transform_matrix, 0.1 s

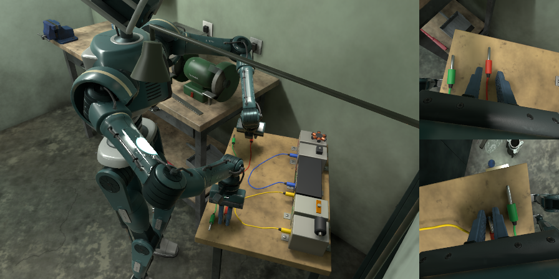R 414 -220 17, 1 -29 -96, -100 -1 0, 14. L 436 229 52, 3 56 -82, 100 -4 0, 26. Base. Camera 509 -882 897, -18 76 -62, 97 25 3
right matrix: 0.009 -1.000 0.005 0.414 -0.958 -0.010 -0.287 -0.220 0.287 -0.002 -0.958 0.017; gripper: 0.014
left matrix: 0.032 0.999 0.028 0.436 0.824 -0.042 0.564 0.229 0.565 0.005 -0.825 0.052; gripper: 0.026
base: 0.000 0.000 0.000

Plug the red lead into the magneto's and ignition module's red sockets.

right matrix: 0.012 -1.000 0.004 0.414 -0.958 -0.013 -0.287 -0.220 0.287 0.000 -0.958 0.017; gripper: 0.026
left matrix: 0.033 0.999 0.030 0.436 0.824 -0.045 0.564 0.229 0.565 0.006 -0.825 0.052
